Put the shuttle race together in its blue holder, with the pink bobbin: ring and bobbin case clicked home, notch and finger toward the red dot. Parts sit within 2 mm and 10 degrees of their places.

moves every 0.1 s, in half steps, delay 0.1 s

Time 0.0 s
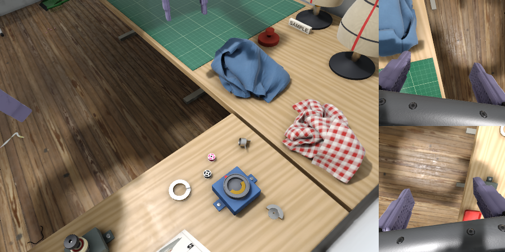C553 R404587333518597514582493443094e322495323 L488600422502596472404495474094e451512503

hold
B501503496
B504510487
B507519474
B511528461
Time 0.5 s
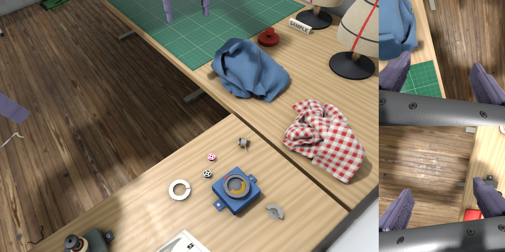C553 R403588331518597514580493441094e322495323 L490600419501596472403495477094e454512501

B515537449
B518544441
B520549433
B521551428
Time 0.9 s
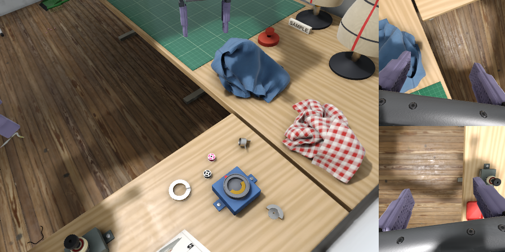C553 R403587324521597511569493428094e321495329 L502600396497596472400495493094e478512485

B522553426
B523553427
B522551430
B520547434
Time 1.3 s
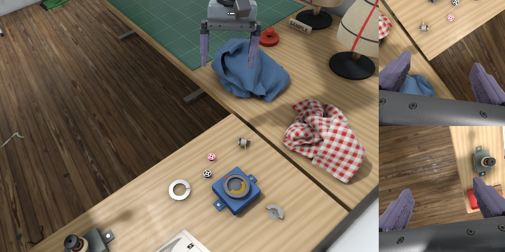C553 R400587315523597506551493415094e320495338 L513600362491596474401495515094e508512455

B517542441
B514535450
B511527462
B507519474
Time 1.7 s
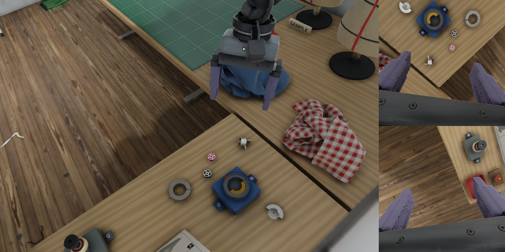C553 R396587308523597502536493407094e322495345 L515600335487596476405495532094e528512425

B503510487
hold
hold
hold
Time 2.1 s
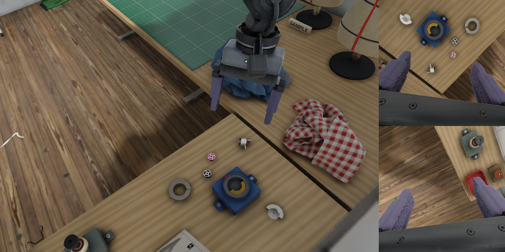C553 R395587307523597501533493406094e322495347 L515600330486596476407495535094e533512416

hold
hold
L499502497
L499506493497498501500
L499512482492492503500e499502497
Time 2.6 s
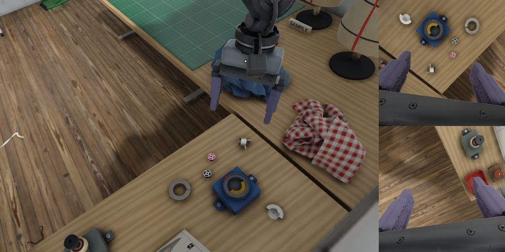C553 R394587307523597501533493406094e322495347 L515600330486596476407495535094e532512417

L500520470489488506500e498502499
L503526458484486508500e495508496
L508530449477482508500e495510496
L514530445474480506500e495510496
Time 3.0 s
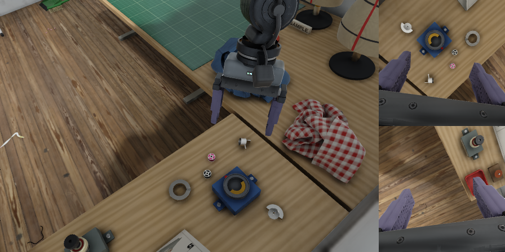C553 R395587307523597501533493406094e322495347 L515604323484593467404493528094e532513416

L522528442472480505500e493512495
L527524440468480504500e492514494
L533518442466482503500e492514494
L538510451465484500500e493512495
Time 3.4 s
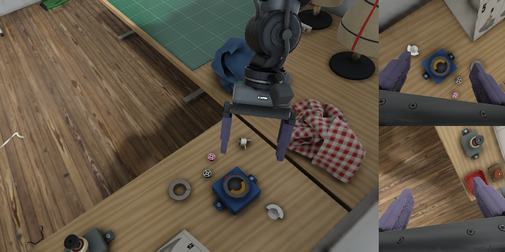C553 R395587307523597501533493406094e322495347 L520611311486583446401494515094e530516414

L541502459466486499500e493512497
L539496464468488498500e493508497
L532492470471492496500e493510495
L526488479474494495500e494510498
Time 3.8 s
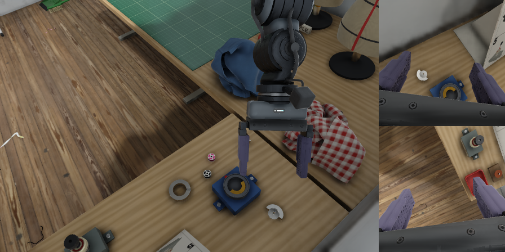C553 R395587307523597501533493406094e322495347 L528612301493567426400496506094e528518413

L523488486478496495500e494506498
L515490491484498496500e496504498
L507492494492500499500
L503498499
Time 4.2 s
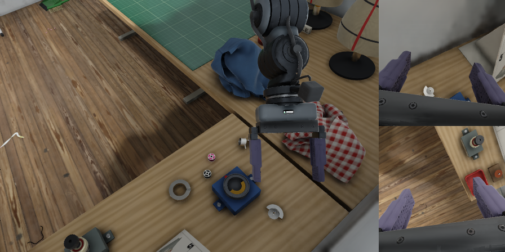C553 R394587307523597501533493406094e322495347 L533609298497555416400500503094e527520412

hold
hold
hold
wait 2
R500508500e500508500 L500508500e500508500
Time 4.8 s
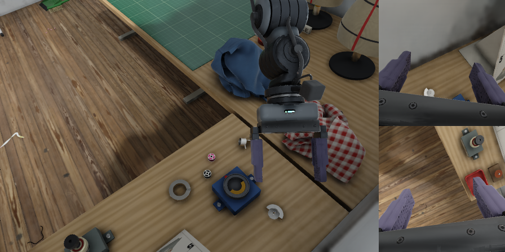C553 R395587307523597501533493406094e322495347 L533609297497554416400500504094e527520412

R500522500e500520500 L500522500e500522500
R499536502e500536500 L500536500e500536500
R500544500e500544500 L500546500e498544499
R500554500e502550501 L500554500e494552498
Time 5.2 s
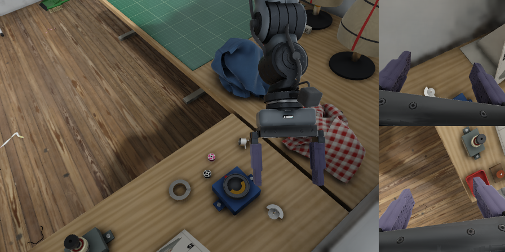C553 R394592307523597501533493406094e322500347 L533614297497554416400500504094e527525412

R500552500e502548501 L498550499e494550498
R500544500e500542500 L500542500e498542499
R500538500e500538500 L502538501e502538501
R500538500e500540500 L502540501e500538500
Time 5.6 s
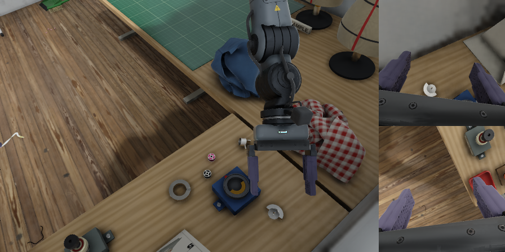C553 R394603307523597501533493406094e323510347 L533625297497554416400500504094e526536411

R500538500e500538500 L500538500e500538500
R500538500e500538500 L500538500e500538500
R500536500e500538500 L500536500e502536501
R500534500e498536499 L500534500e504534502
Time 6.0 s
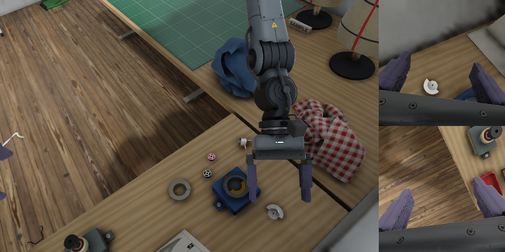C553 R394612307523597501533493406094e323519347 L533633297497554416400500504094e526544411

R500526500e496530498 L500524500e507528505
Re498516499 Le507514505
L500502500
hold
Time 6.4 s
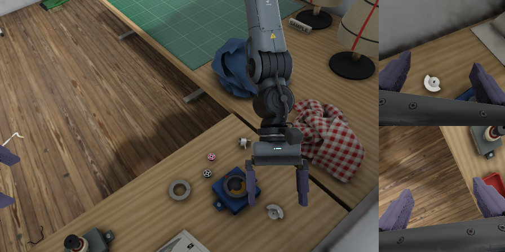C553 R394617307523597501533493406094e322525347 L533639298497554416400500504094e527550412

hold
hold
L500508500500500500460
L503514499500500500460
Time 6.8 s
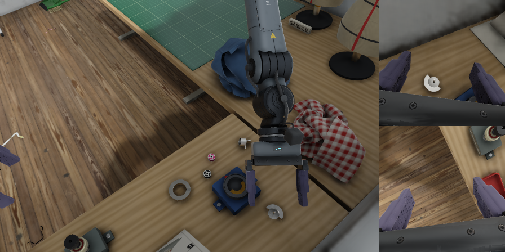C553 R394617307523597501533493406094e322525347 L533639298497554416400500504094e527550412

L501516498500500500460
L503516499
L502516501500500500460
L502516501500500500460
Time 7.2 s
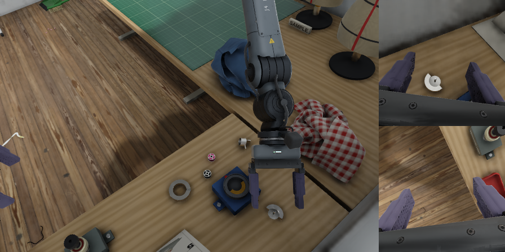C553 R394617307523597501533493406094e322525347 L534642297497554416400500504074e525552411

L501516498500500500460
L503516499500498500470
L500516500
L502516501
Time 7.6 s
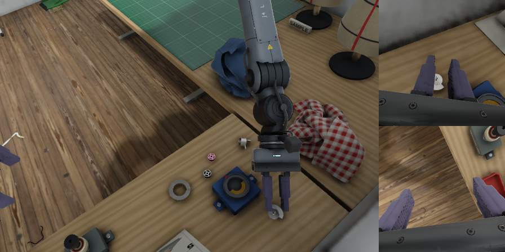C553 R394617307523597501533493406094e322525347 L534645297497554416400500503016e523555409

L503516499
L503516499
L500516500
L500516500
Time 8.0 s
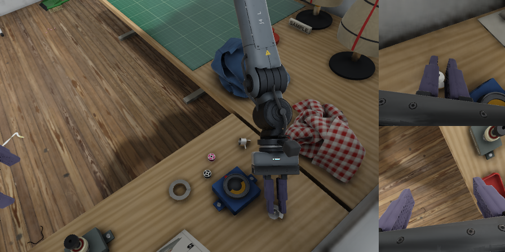C553 R394617307523597501533493406094e322525347 L534649297497554416400500503015e521558408

L500516500
L500514500
L500510500
hold
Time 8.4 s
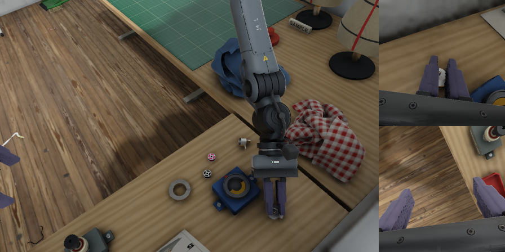C553 R394617307523597501533493406094e322525347 L534652297497554416400500503015e518560406

hold
hold
L500502500500500500485
hold
hold
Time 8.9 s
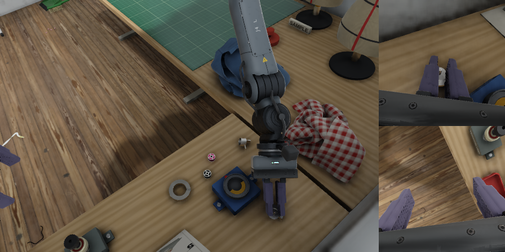C553 R394617307523597501533493406094e322525347 L534653297497554416400500503015e518561406

hold
hold
hold
hold
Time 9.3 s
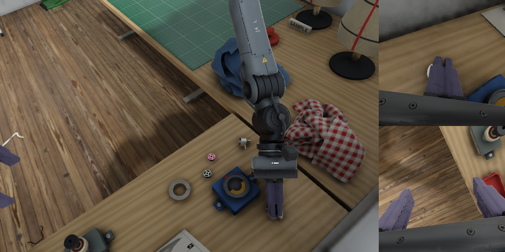C553 R394617307523597501533493406094e322525347 L534653297497554416400500503003e517561406

hold
L497486501500494500500
L497472503500484500500
L496468505501474498500
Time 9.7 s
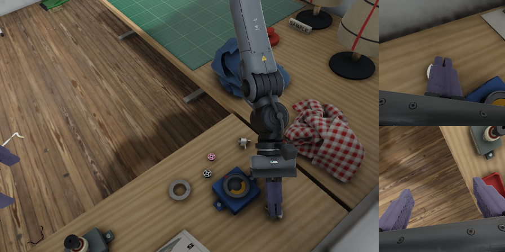C553 R394617307523597501533493406094e322525347 L534651297500554416400500499002e519560407

L491472507498468499500
L488474508498466499500
L490474509500464500500
L490474509500462500500
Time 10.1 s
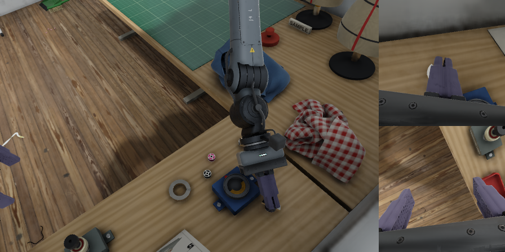C553 R394617307523597501533493406094e322525347 L532645299521554418403500475002e522557412

L490474509500464500500
L487478510500464500500
L488480512500464500500
L484486513500464500500
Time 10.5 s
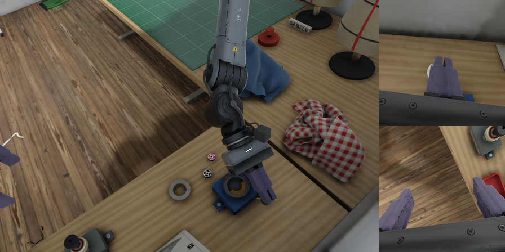C553 R394617307523597501533493406094e322525347 L530639301543554427414500449002e522558414

L483490515500464500500
L480494517500464500500
L479498519500464500500
L477500519501462498500
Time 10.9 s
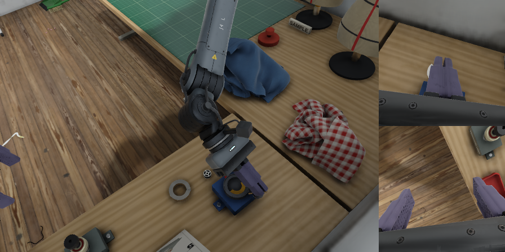C553 R394617307523597501533493406094e322525347 L526637305561554442431500428002e517563411

L477502519501462498500
L476502516498464499500
L477504519500464500500
L479506519500464500500
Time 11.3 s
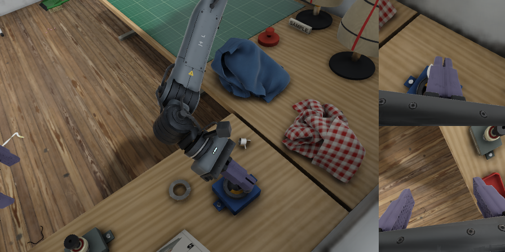C553 R394617307523597501533493406094e322525347 L520638310576554463457500410002e507569401

L478508517500466500500
L482514512500472500500
L488518508501482498500
L495514507501490498500
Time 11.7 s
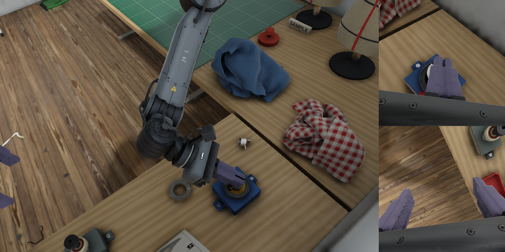C553 R394617307523597501533493406094e322525347 L516640312582554479475499403002e501570395

hold
hold
L501500498
hold
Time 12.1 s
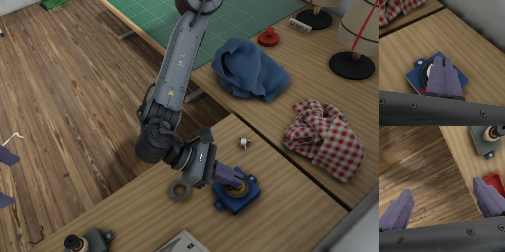C553 R395617307523597501533493406094e322525347 L516641313583553481478500402002e498571393

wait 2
L500504500
L500506500501500503500
L500508500
L500508500
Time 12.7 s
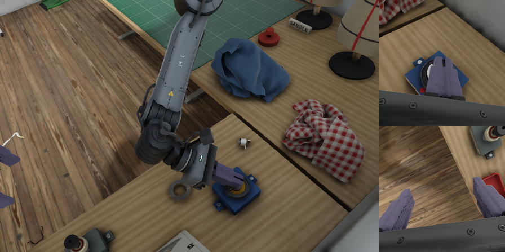C553 R394617307523597501533493406094e322525347 L516642313582554482478500402002e497572393

L500508500
L500508500
L500506500
L500504500
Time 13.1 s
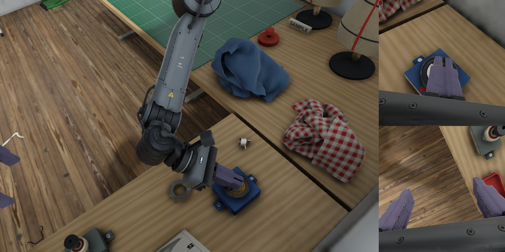C553 R394617307523597501533493406094e322525347 L516644313582554482478500402002e496573394

hold
hold
L500500500500500500510
hold
hold
